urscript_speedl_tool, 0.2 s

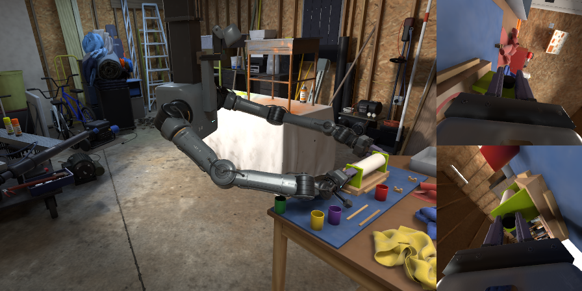R 512 520 1005, 80 0 59, -26 90 34, 28. L 724 520 1163, 58 26 -78, 15 -97 -21, 27. Base. Camera 613, -1 35 94, 100 4 0

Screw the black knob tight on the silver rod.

speedl(in_tool([-0.002, -0.001, 0.000, 0.02, -0.01, -0.03]), a=5) # right
rq_move(148) # right
speedl(in_tool([0.000, 0.000, 0.000, 0.00, 0.00, 0.00]), a=5) # left
rq_move(251) # left
set_base([0.000, 0.000, 0.00])
